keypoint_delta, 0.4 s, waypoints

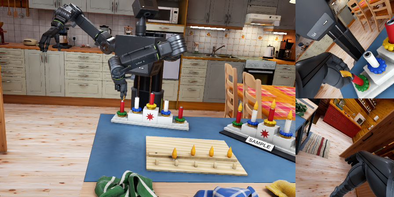R -482 144 1354, 0 100 0, -42 0 -91, 81, tips 13 -10 103, 18 89 104, 3 90 105, -11 90 102, -24 88 86. L -105 350 1275, 0 100 5, -13 5 -99, 10, tips 14 -27 104, 20 -50 105, 6 -50 105, -9 -36 47, -18 -35 43. Base. Camera 480, 2 26 96, 100 -7 0

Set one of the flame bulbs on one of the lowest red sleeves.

R500500500 L499498503502500507498502487t500499500i500501500m500501500r500500500l501501501 B500500500
